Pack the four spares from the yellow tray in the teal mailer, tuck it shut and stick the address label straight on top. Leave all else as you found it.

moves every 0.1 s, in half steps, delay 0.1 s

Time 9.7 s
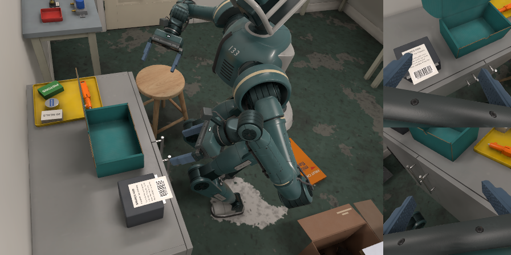C548 R489695491468559426407494536110e514693599 L509676382424564512528516595110e597699364

hold
R500494500 L500494500
R500480500e500482500 L500480500e499480499
R500462500e500464500 L500464500e500464500
R500450500e500452500 L500452500e500452500
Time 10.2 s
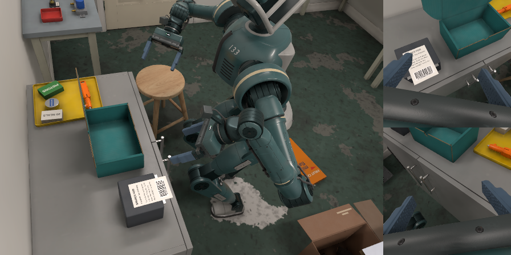C548 R488692491468559426407494536110e513692599 L509673382424564512528516595110e597698364

R500452500e499452499 L500452500e499452499
R500458500e500456500 L500456500e500456500
R500472500e504466501 L500472500e504470504
L500488500
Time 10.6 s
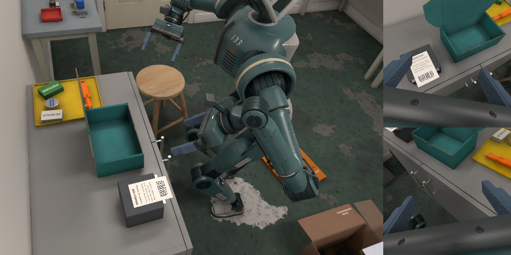C548 R489682491468559426407494536110e513682599 L509663382424564512528516595110e597688364

hold
hold
hold
hold
B500500502
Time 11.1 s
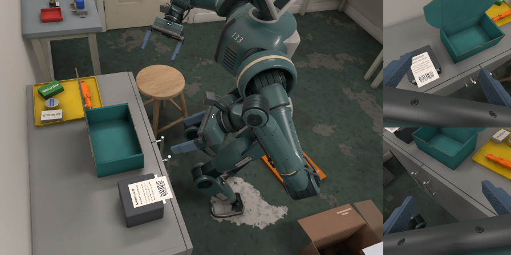C548 R489682491468559426407494536110e514680599 L509663382424564512528516595110e597686364

B501501509
B502503522
B504505535
B505507547
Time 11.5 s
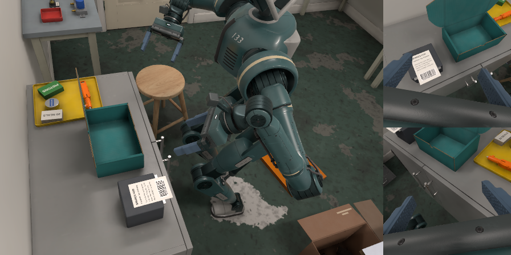C548 R488682488470559425406494533110e510680597 L511663380424564510525516595110e600686364

B506508558
B507510567
B507511574
B508511578
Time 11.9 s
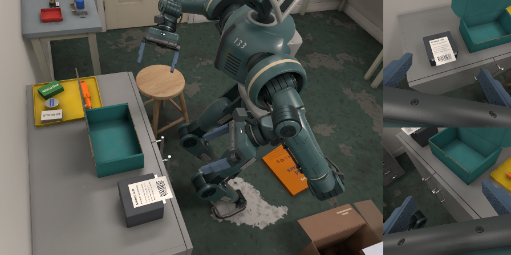C548 R488682470482559421402494518110e492680581 L528663367423564497510516598110e618686365

B508511580
B508511579
B507511577
B507510571
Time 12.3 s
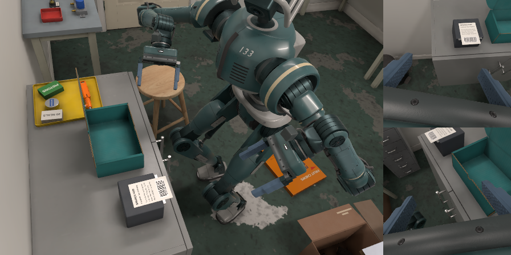C548 R492682444501559419400494495110e471680553 L554663353425564480487516598110e643686372

B506509565
B506508555
B505506543
B503505531
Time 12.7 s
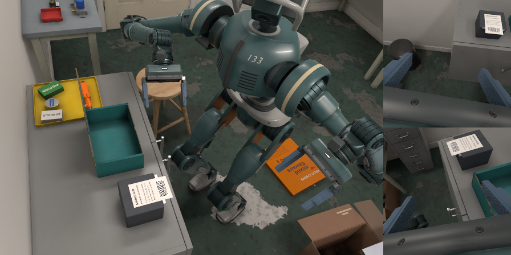C548 R500682423516559421403494476110e459680527 L579663346430564466469516594110e662686381

B501503518
hold
hold
hold
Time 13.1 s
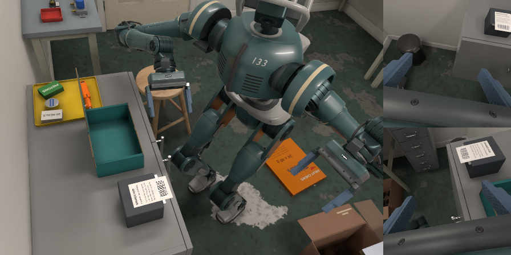C548 R504682417521559422405494470110e456680518 L587663345433564462463516592110e668686385

hold
hold
R473506530503500500468
R446512562506502500500
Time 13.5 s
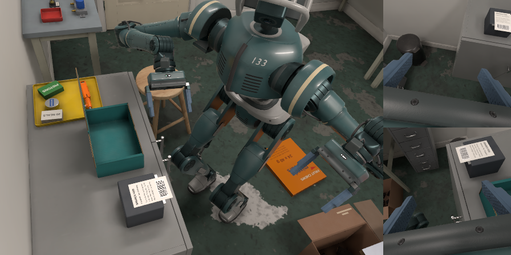C548 R504682418521559422405494470110e456680518 L587663345433564462463516592110e668686385

R432514582506502500500
R430516583507502501500
R429516582507502501500
R429516582507502501500
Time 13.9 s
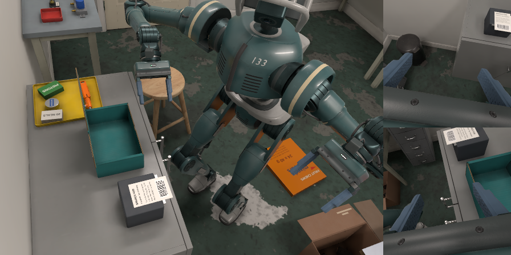C548 R490685434519563425404495471078e462669544 L587663345433564462464516592110e668686385

R427516580507502501500
R425516580507502501500
R425516577507502501500e559424543
R420516573507502501500
